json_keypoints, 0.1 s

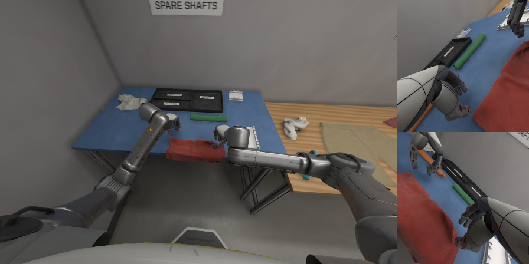R 586 -66 58, 13 0 -99, 94 31 12, 32, tips 15 27 134, 25 75 135, 6 75 135, -11 75 131. L 642 192 54, -1 0 -100, -92 40 1, 32, tips 15 -26 134, 25 -75 135, 7 -75 135, -11 -75 131. Base. Head 5 48. Camera 134 7 630, 66 6 -75, 9 -100 0
{"right": {"points": [571.4, -66.2, 177.0, 561.9, -74.1, 54.8, 611.0, -58.1, 61.0], "thumb": [14.6, 26.7, 134.3], "index": [24.7, 75.0, 135.3], "middle": [6.4, 74.8, 134.8], "ring": [-11.2, 75.2, 131.3]}, "left": {"points": [643.8, 191.8, 174.0, 618.2, 202.7, 54.4, 666.3, 181.9, 53.7], "thumb": [14.6, -26.5, 133.9], "index": [24.7, -74.9, 135.1], "middle": [6.6, -75.2, 135.3], "ring": [-11.2, -75.5, 131.4]}, "base": [0.0, 0.0, 0.000], "head": [0.087, 0.838]}

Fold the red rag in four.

{"right": {"points": [563.2, -67.2, 179.5, 558.9, -75.7, 57.0, 607.8, -59.7, 65.3], "thumb": [14.5, 27.0, 134.3], "index": [24.8, 75.1, 135.4], "middle": [6.2, 75.5, 135.1], "ring": [-11.1, 74.9, 131.5]}, "left": {"points": [644.2, 191.7, 181.1, 620.7, 203.4, 61.1, 668.4, 181.3, 61.1], "thumb": [14.3, -26.6, 133.9], "index": [24.8, -75.4, 135.0], "middle": [6.6, -75.5, 135.6], "ring": [-11.1, -75.6, 131.5]}}
